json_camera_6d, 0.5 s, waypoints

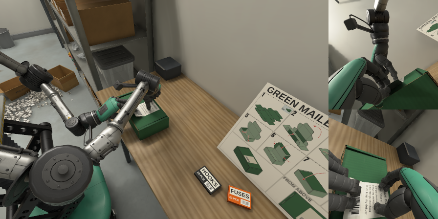R -67 -26 736, 2 70 71, -5 -71 70, 33, tips 15 23 124, 24 71 125, 6 71 125, -10 40 66, -21 39 60. L -130 3 701, 75 4 66, -45 77 45, 1, tips 16 -36 124, 23 -53 125, 6 -52 125, -10 -42 56, -22 -42 51. Base. Camera 1394, 1 -70 -72
{"right": {"position": [-0.067, -0.026, 0.736], "rotation": [-0.998, 0.053, -0.022, -0.054, -0.711, 0.702], "gripper": 0.033, "thumb": [0.015, 0.023, 0.124], "index": [0.024, 0.071, 0.125], "middle": [0.006, 0.071, 0.125], "ring": [-0.010, 0.040, 0.066], "little": [-0.021, 0.039, 0.060]}, "left": {"position": [-0.130, 0.003, 0.701], "rotation": [0.490, 0.633, -0.599, -0.445, 0.772, 0.453], "gripper": 0.001, "thumb": [0.016, -0.036, 0.124], "index": [0.023, -0.053, 0.125], "middle": [0.006, -0.052, 0.125], "ring": [-0.010, -0.042, 0.056], "little": [-0.022, -0.042, 0.051]}, "base": [0.000, 0.000, 0.000]}

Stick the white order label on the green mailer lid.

{"right": {"position": [-0.067, -0.022, 0.738], "rotation": [-0.998, 0.052, -0.023, -0.053, -0.704, 0.708], "gripper": 0.036, "thumb": [0.014, 0.022, 0.124], "index": [0.025, 0.074, 0.125], "middle": [0.006, 0.073, 0.126], "ring": [-0.010, 0.040, 0.066], "little": [-0.021, 0.039, 0.060]}, "left": {"position": [-0.130, 0.003, 0.701], "rotation": [0.490, 0.633, -0.599, -0.446, 0.772, 0.452], "gripper": 0.022, "thumb": [0.015, -0.024, 0.124], "index": [0.023, -0.062, 0.125], "middle": [0.006, -0.061, 0.125], "ring": [-0.010, -0.041, 0.064], "little": [-0.022, -0.040, 0.057]}, "base": [0.000, 0.000, 0.000]}
